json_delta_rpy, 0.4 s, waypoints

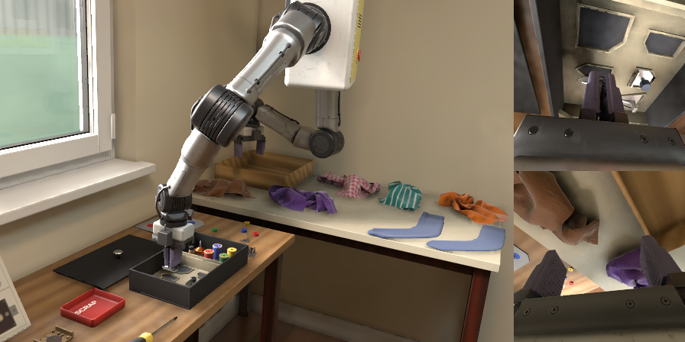R 291 -312 198, 0 0 -100, -62 -78 -1, 94. L 301 397 57, 0 0 -100, -98 21 0, 5. Base. Camera -171 1535 638, 22 -94 -26, -97 -24 6

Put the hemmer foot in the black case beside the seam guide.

{"right": {"position": {"x": 0.1, "y": -0.1, "z": -0.3}}, "left": {"position": {"x": -0.3, "y": 0.6, "z": -20.5}, "rotation": {"roll": -0.2, "pitch": 0.5, "yaw": -0.5}, "grip": 0.00}, "base": {"forward": 0.1, "left": 0.0, "turn_left": 0.0}}
